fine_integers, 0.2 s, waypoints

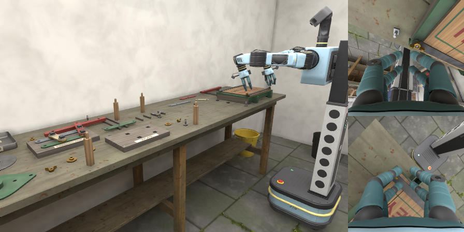R 418 -169 936, -29 -19 -94, -73 68 9, 14, tips 18 -15 131, 19 15 131, -19 15 131, -19 -15 131. L 423 216 948, -37 -11 -92, 45 -89 -7, 14, tips 18 15 131, 19 -15 131, -19 -15 131, -19 15 131. Base. Camera -386 1779 1262, 68 -67 -30, -70 -71 0
41761,-16941,93567,11356,-25510,737,1362,1832,-1478,13126,1857,1504,13116,-1857,1534,13135,-1857,-1478,13095,42265,21571,94812,29715,7222,-6067,1385,1843,1546,13068,1857,-1458,13095,-1857,-1478,13090,-1857,1470,13108,0,0,0

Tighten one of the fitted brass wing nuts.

42515,-17052,93486,18666,-23047,435,1352,1832,-1483,13123,1857,1557,13112,-1857,1489,13162,-1857,-1490,13090,42974,19893,95010,27263,14819,-3701,1378,1843,1554,13065,1857,-1486,13113,-1857,-1458,13084,-1857,1483,13103,-19,-6,1
